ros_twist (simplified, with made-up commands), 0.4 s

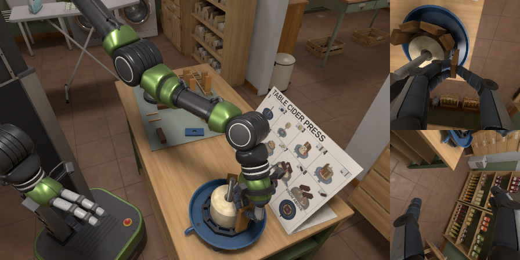R 458 -170 220, 76 10 -64, 63 9 77, 126, tips 0 -75 146, 12 74 147, -12 74 147. L 767 63 187, -6 3 -100, 79 -61 -6, 5, tips 0 9 144, 12 -13 146, -12 -13 146. Base. Camera 818 -306 773, -36 65 -67, 87 49 1

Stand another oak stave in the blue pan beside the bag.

right_twist: {linear: {x: 0.000, y: 0.000, z: 0.000}, angular: {x: 0.00, y: 0.00, z: 0.00}}
right_gripper: {position: 0.126}
right_thumb: {thumb_x: 0.000, thumb_y: 0.000, thumb_z: 0.000}
right_index: {index_x: 0.000, index_y: 0.000, index_z: 0.000}
right_middle: {middle_x: 0.000, middle_y: 0.000, middle_z: 0.000}
left_twist: {linear: {x: 0.000, y: 0.000, z: 0.000}, angular: {x: 0.00, y: 0.00, z: 0.00}}
left_gripper: {position: 0.000}
left_thumb: {thumb_x: 0.000, thumb_y: 0.000, thumb_z: 0.003}
left_index: {index_x: 0.000, index_y: 0.003, index_z: -0.003}
left_middle: {middle_x: 0.000, middle_y: 0.000, middle_z: 0.000}
cmd_vel: {linear: {x: 0.000, y: 0.000}, angular: {z: 0.000}}
